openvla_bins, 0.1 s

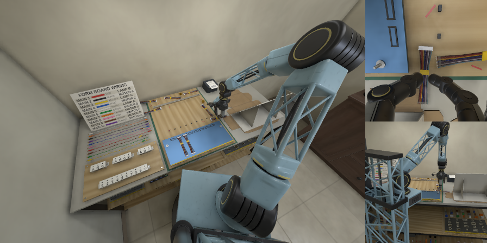R 288 -57 1001, 0 61 80, -31 -76 58, 8, tips 0 -17 176, 30 125 157, 0 14 178, -30 125 157. Base. Head 7 54. Camera 827, 0 -59 -81

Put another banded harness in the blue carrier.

128 130 132 128 128 128 13 128 128 128 128 128 128 128 128 128 128 128 128 128 128 128 128 128
